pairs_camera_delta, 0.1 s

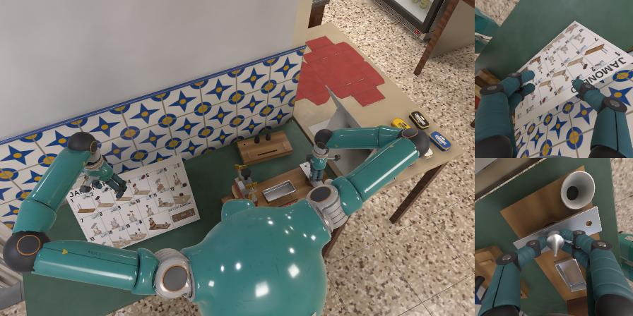R 313 65 1468, 1 57 82, 6 82 -57, 18, tips 0 -18 145, 12 17 146, -12 17 146. L -413 99 1148, 1 57 82, -95 -26 19, 59, tips 0 39 145, 12 -38 147, -12 -38 147. Base. Camera 1336, -1 -57 -82

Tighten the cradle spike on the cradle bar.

R: rotation rx=+0.2 ry=+16.2 rz=+24.1 grip=-15 thumb thumb_x=+0 thumb_y=+16 thumb_z=-7 index index_x=+0 index_y=-12 index_z=-4 middle middle_x=+0 middle_y=-14 middle_z=-5 | L: position x=+0 y=+0 z=+0 grip=+1 thumb thumb_x=+0 thumb_y=+1 thumb_z=+0 index index_x=+0 index_y=-1 index_z=+0 middle middle_x=+0 middle_y=+0 middle_z=+0 | base forward=+0 left=+0 turn_left=+0.0
